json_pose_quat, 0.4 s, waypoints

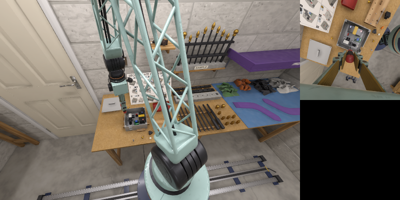R 498 -117 1053, 3 3 -100, -89 46 -1, 30. Base. Head -51 47. Camera 31 149 1652, 43 -53 -73, -77 -64 0
{"arm": {"position": [0.498, -0.117, 1.053], "rotation": [0.019, -0.518, 0.855, 0.006], "gripper": 0.030}, "base": [0.000, 0.000, 0.000], "head": [-0.883, 0.820]}

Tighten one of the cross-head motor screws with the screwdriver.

{"arm": {"position": [0.498, -0.117, 1.046], "rotation": [0.020, -0.515, 0.857, 0.006], "gripper": 0.000}}
